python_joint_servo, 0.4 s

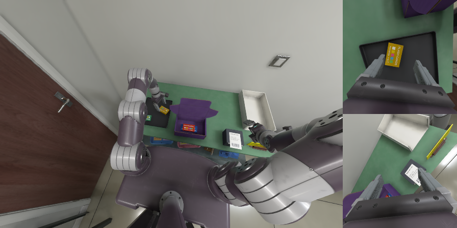R joints 43 -6 37 132 -50 -26 -124, 355 -358 1128, 63 -12 -77, -59 -73 -36, 94. L joints 10 67 1 77 19 43 47, 522 223 935, -9 -24 -97, -95 30 1, 79. Torso joints 846. Base. Camera 9 16 1707, 51 12 -85, 23 -97 0
right.servo_j([0.744, -0.112, 0.639, 2.299, -0.875, -0.450, -2.158])
right.gripper.move(0.094)
left.servo_j([0.181, 1.175, 0.024, 1.347, 0.331, 0.756, 0.822])
left.gripper.move(0.079)
torso.move(0.846)
base.move(0.000, 0.000, 0.000)

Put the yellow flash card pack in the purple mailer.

right.servo_j([0.745, -0.113, 0.639, 2.300, -0.877, -0.451, -2.158])
left.servo_j([0.157, 1.333, -0.010, 1.161, 0.289, 0.799, 0.864])
